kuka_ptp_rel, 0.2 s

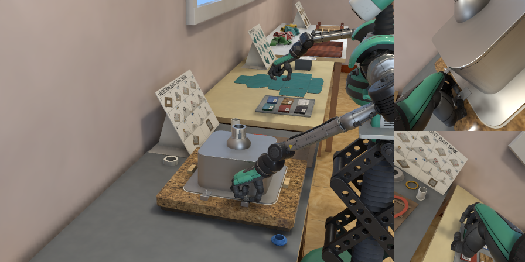R joints 76 104 -80 122 71 -48 33, 416 -430 983, 1 1 -100, 100 -10 0, 13, tips 17 27 107, 17 67 108, 6 43 74, -10 40 66, -21 39 59. L joints 65 98 -98 112 65 -18 19, 379 429 822, 0 0 -100, -98 18 0, 7, tips 17 -31 107, 18 -62 108, 7 -44 65, -10 -42 58, -21 -41 53. Torso joints 289. Base. Camera 144 1618 1513, 29 -89 -36, -95 -31 0

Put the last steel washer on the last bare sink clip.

R: GRIP(13.6)
L: PTP_REL {A1 -0.13, A2 -0.30, A3 -0.21, A4 -0.29, A5 -0.54, A6 0.30, A7 0.50}
L: GRIP(0.0)
L: SET_thumb({thumb_x -0.1, thumb_y 2.0, thumb_z 1.1})
L: SET_index({index_x -0.4, index_y -1.4, index_z 0.7})
